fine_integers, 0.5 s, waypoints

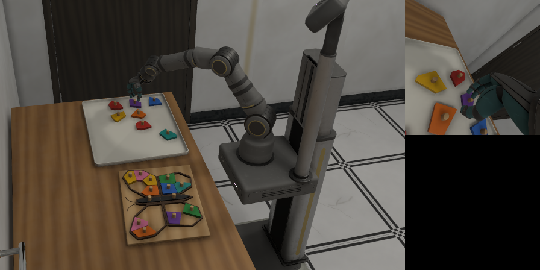R 455 -395 879, -1 1 -100, 46 -89 -1, 26, tips 12 20 104, 20 58 105, 5 58 105. Base. Camera 808 1453 2053, -27 -76 -59, -95 29 6
45486,-39450,87884,-30462,-7386,73,2592,1218,1967,10407,2027,5834,10512,502,5804,10483,0,0,0

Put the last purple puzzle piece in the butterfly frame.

44584,-44774,85243,-30882,-5671,43,2617,1222,1975,10408,2024,5840,10510,500,5810,10479,0,16,0
